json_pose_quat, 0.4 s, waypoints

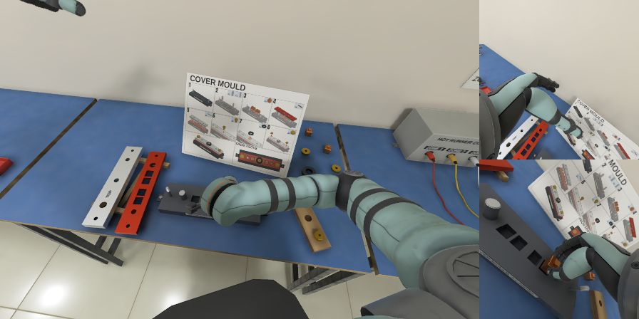R 402 -81 58, 2 -1 -100, 93 -37 2, 18, tips 12 23 104, 20 53 105, 5 53 105. L 461 99 510, 41 -75 -52, -86 -51 7, 81, tips 13 10 103, 18 -89 104, 3 -89 105. Base. Head -16 45. Camera 127 -22 580, 60 -19 -77, -27 -96 3
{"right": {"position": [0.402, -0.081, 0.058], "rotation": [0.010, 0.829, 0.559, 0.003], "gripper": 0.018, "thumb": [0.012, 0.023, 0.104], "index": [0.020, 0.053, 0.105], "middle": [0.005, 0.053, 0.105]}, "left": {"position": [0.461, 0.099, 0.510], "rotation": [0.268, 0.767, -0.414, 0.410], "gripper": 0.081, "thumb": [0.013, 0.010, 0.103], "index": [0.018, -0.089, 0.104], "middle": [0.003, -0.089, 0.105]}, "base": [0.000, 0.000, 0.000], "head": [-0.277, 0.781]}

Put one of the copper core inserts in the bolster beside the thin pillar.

{"right": {"position": [0.403, -0.079, 0.053], "rotation": [0.008, 0.833, 0.553, 0.005], "gripper": 0.003, "thumb": [0.014, 0.042, 0.097], "index": [0.019, 0.045, 0.102], "middle": [0.005, 0.044, 0.101]}, "left": {"rotation": [0.268, 0.767, -0.415, 0.410]}}
